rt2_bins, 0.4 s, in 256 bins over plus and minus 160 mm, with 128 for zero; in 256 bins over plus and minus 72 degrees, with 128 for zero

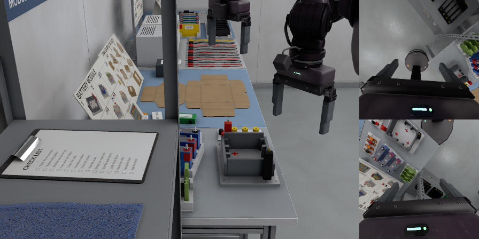R 411 -330 512, 2 1 -100, -2 100 1, 110. L 513 -4 437, 0 0 -100, 0 -100 0, 110. Base. Camera 1227 492 829, -56 -71 -42, -78 63 -2

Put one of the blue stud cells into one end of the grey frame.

0 131 88 133 129 121 135 0 128 127 128 128 128 128 0 128 128 128
